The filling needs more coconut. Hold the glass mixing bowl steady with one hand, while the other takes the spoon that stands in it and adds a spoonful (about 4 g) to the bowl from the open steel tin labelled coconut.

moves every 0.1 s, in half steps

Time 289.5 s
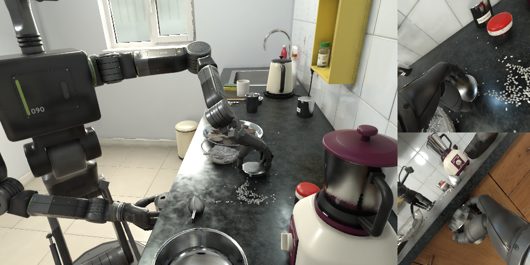C525 R461639414583509555555500416068t515505624i520588625m504589625r488589621l472589609e332620409 L534619431501600497400500491072t514498624i522411625m504411625r487418621l472416609e491537500

L505504534
L499510504
L493508477
L489500459
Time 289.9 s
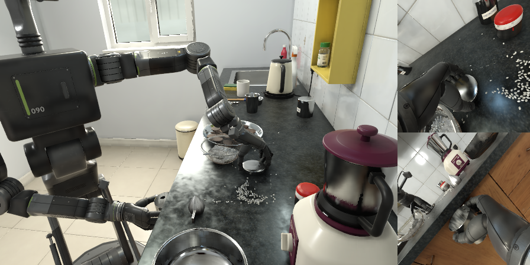C525 R461639414583509555555500416068t515505624i520588625m504589625r488589621l472589609e332620409 L535620434501600497400500491072t514498624i522411625m504411625r487418621l472416609e491538502

L485498440
L481498422
L477498413
L476496411
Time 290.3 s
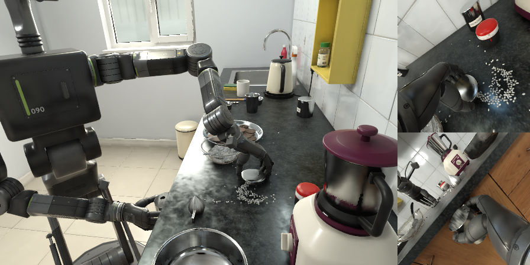C525 R461639414583509555555500416068t515505624i520588625m504589625r488589621l472589609e332620409 L531620419501600497400500491072t514498624i522411625m504411625r487418621l472416609e492538488

L476496411
L477496415
L481498432
L486498454
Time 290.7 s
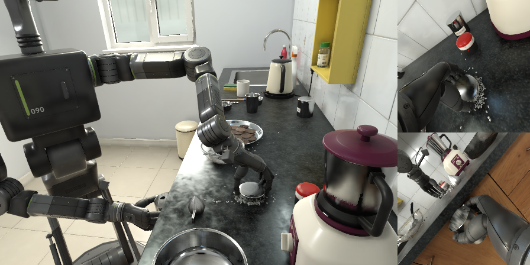C525 R461639413583509555555500416068t515505624i520588625m504589625r488589621l472589609e332620409 L527620402500600497400500491072t514498624i522411625m504411625r487418621l472416609e491539472

L497490478
L507484494
L528486504502498498500
L544492507
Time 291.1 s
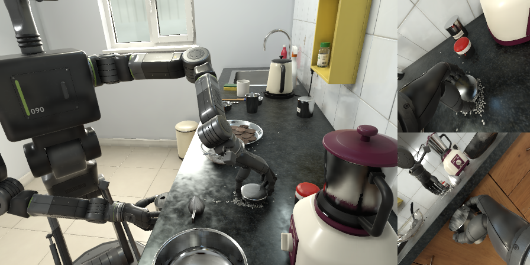C525 R461639414583509555555500416068t515505624i520588625m504589625r488589621l472589609e332620409 L530619399501600497400501490072t514498624i522411625m504411625r487418621l472416609e491539470

L559496506502496500500
L567496506502492500500
L563498507504490499500
L550498505503490497500
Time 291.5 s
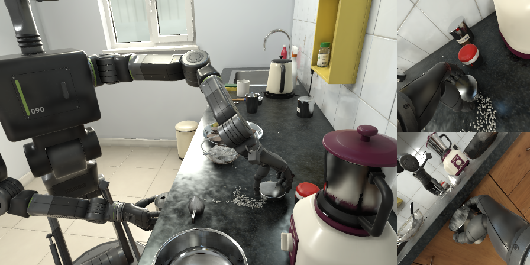C525 R461639413583509555555500416068t515505624i520588625m504589625r488589621l472589609e332620409 L543619400501600500401501485072t514498624i522411625m504411625r487418621l472416609e490541466

L529496504502492498500
hold
hold
hold
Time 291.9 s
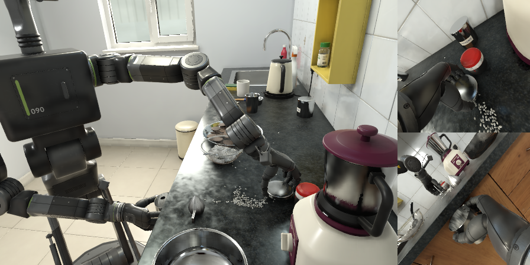C525 R461639413583509555555500416068t515505624i520588625m504589625r488589621l472589609e332620409 L547619401501600500402501482072t514498624i522411625m504411625r487418621l472416609e489542464

hold
hold
hold
hold
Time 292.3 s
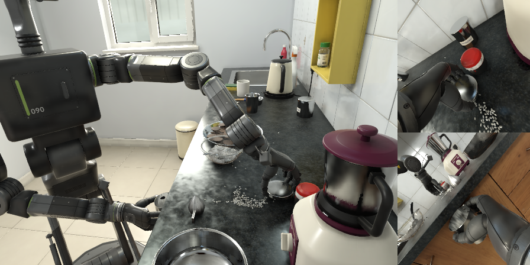C525 R461639413583509555555500416068t515505624i520588625m504589625r488589621l472589609e332620409 L547619401502600500402502482072t514498624i522411625m504411625r487418621l472416609e489542464

hold
hold
hold
hold
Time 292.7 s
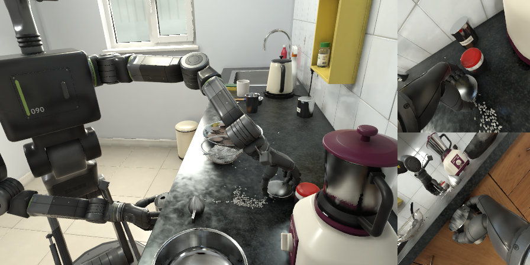C525 R461639413583509555555500416068t515505624i520588625m504589625r488589621l472589609e332620409 L547619401502600500402502482072t514498624i522411625m504411625r487418621l472416609e489542464

L504494507498500502500
L509496512497502505500
L506502509
L494510501500500502500
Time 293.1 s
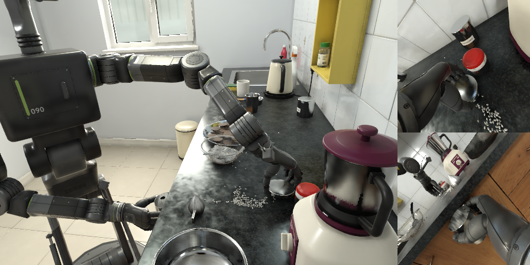C525 R461639413583509555555500416068t515505624i520588625m504589625r488589621l472589609e332620409 L548619402499600499402499483072t514498624i522411625m504411625r487418621l472416609e490543465

L483506496
L476500493500500500500
L463496488
L451496484
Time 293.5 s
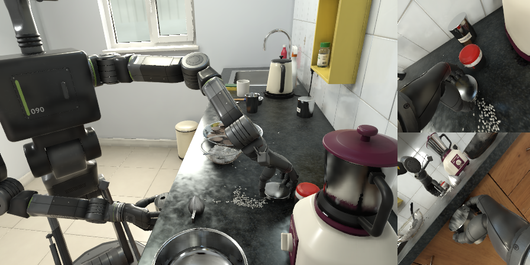C525 R461639413583509555555500416068t515505624i520588625m504589625r488589621l472589609e332620409 L544620401499600499402499483072t514498624i522411625m504411625r487418621l472416609e490543465

L445496481
L445496481
L454498486
L467496489
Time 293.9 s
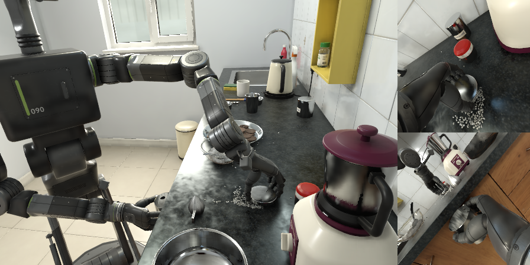C525 R461639413583509555555500416068t515505624i520588625m504589625r488589621l472589609e332620409 L533620397499600499402499483072t514498624i522411625m504411625r487418621l472416609e490541464

L485490499
L500484508
L521488528
L535492546
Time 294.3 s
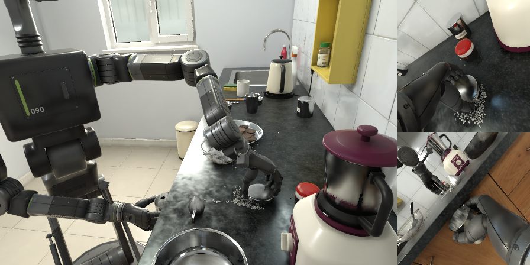C525 R461639413583509555555500416068t515505624i520588625m504589625r488589621l472589609e332620409 L534619399499600499402499483072t514498624i522411625m504411625r487418621l472416609e490540466

L549496565500500498500
L557496573502500498500
L560498579502500498500
L560496577
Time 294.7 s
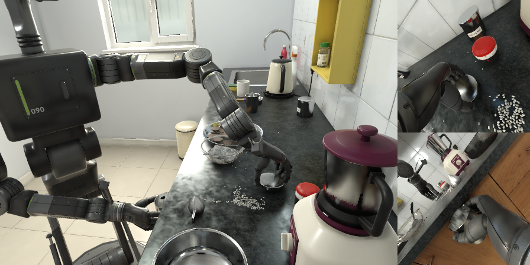C525 R461639414583509555555500416068t515505624i520588625m504589625r488589621l472589609e332620409 L545619413500600500402500483072t514498624i522411625m504411625r487418621l472416609e492540477

L560496579500500498500
Ri501488500m500494500r500497499 L560496577
L554498570502500498500
L543496554e499500525
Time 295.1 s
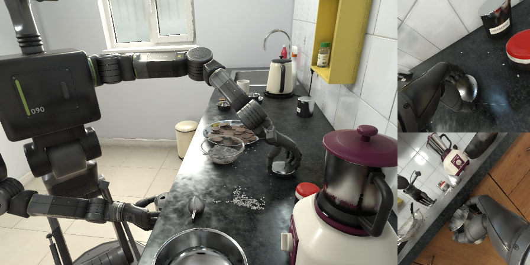C525 R461639414583509555555500416068t515505624i521588625m504589625r488589621l472589609e332620409 L557619428501600500401501483072t514498624i522411625m504411625r487418621l472416609e492541487

L523496530e500498510
Rr500495500 L506496511e500496502
L498496500500500498500
hold
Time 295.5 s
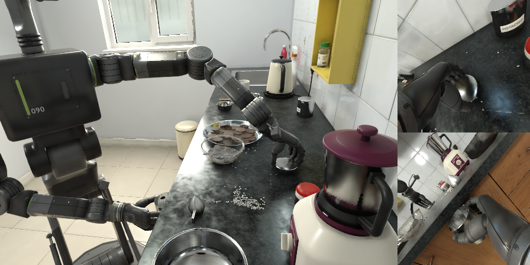C525 R461639414583509555555500416068t515505624i521588625m504589625r487589621l472589609e332620409 L562619433501600500401501483072t514498624i522411625m504411625r487418621l472416609e492540489

hold
hold
hold
L493508497
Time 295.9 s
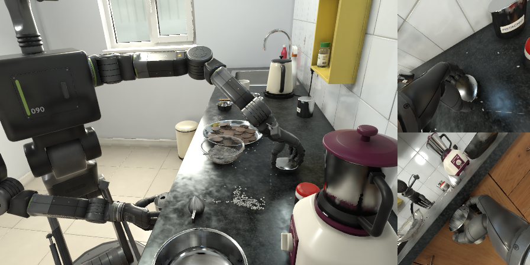C525 R461639414583509555555500416068t515505624i521588625m504589625r487589621l472589609e332620409 L562618433502600500402502483072t514498624i522411625m504411625r487418621l472416609e492540489

L489516494500498500500
L484512491
L477502489
L463496480
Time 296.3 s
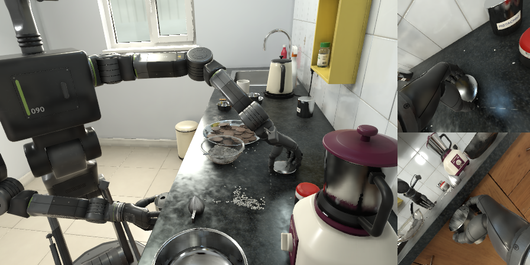C525 R461639414583509555555500416068t515505624i521588625m504589625r487589621l472589609e332620409 L559621432502600500402502482072t514498624i522411625m504411625r487418621l472416609e492541488

L448498470500498500500
L441498466500494500500
L439498464500492500500
L439498464502490500500
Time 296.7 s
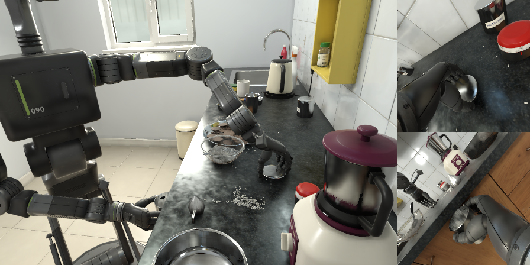C525 R461639414583509555555500416068t515505624i521588625m504589625r487589621l472589609e332620409 L548621425502600500402502478072t514498624i522411625m504411625r487418621l472416609e493540486

L439498464500488500500
L439498466500488500500
L442498468500488500500
L451498474500488502500
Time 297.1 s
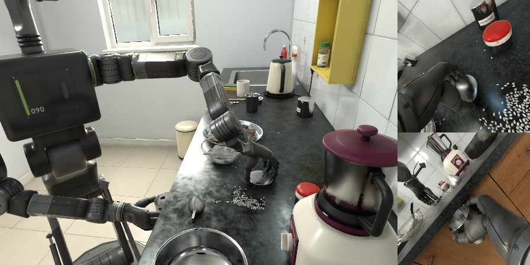C525 R461639414583509555555500416068t515505624i521588625m504589625r487589621l472589609e332620409 L536621418502600500405502470072t514498624i522411625m504411625r487418621l472416609e492540480

L465496481500488502500
L481488496500488500500
L493482508500488500500
L502484526500488500500
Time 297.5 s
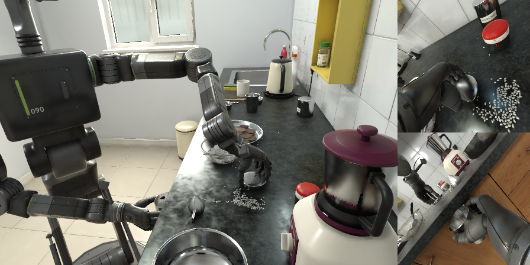C525 R461639413583509555555500416068t515505624i521588625m504589625r487589621l472589609e332620409 L531619416502600501408502462072t514498624i522411625m504411625r487418621l472416609e492540478

L505492540500486500500
L506496554500482500500
L507496560500480500500
L508496564500478500500e502496536
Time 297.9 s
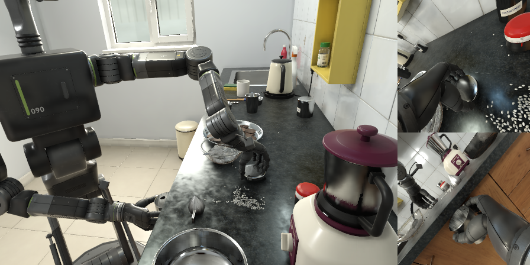C525 R461639414583509555555500416068t515505624i521588625m504589625r487589621l472589609e332620409 L533619425502600501412502452072t514498624i522411625m504411625r487418621l472416609e492540484

L508498564500478500500e500494537
L508498564502476500500
L508498564502476500500
L505498558500478500500
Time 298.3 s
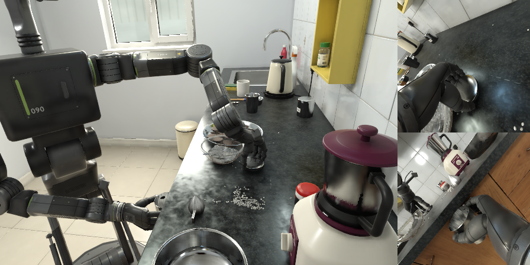C525 R461639414583509555555500416068t515505624i521588625m504589625r487589621l472589609e332620409 L535619440502600501423502437072t514498624i522411625m504411625r487418621l472416609e492539492

L500496547500482500500
L498496527
hold
hold
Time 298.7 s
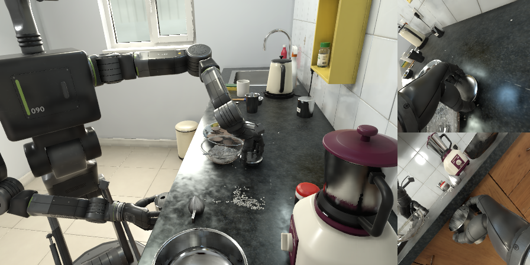C525 R461639414583509555555500416068t515505624i521588625m504589625r487589621l472589609e332620409 L535619447501600501428502431072t514498624i522411625m504411625r487418621l472416609e492539496

hold
hold
hold
hold
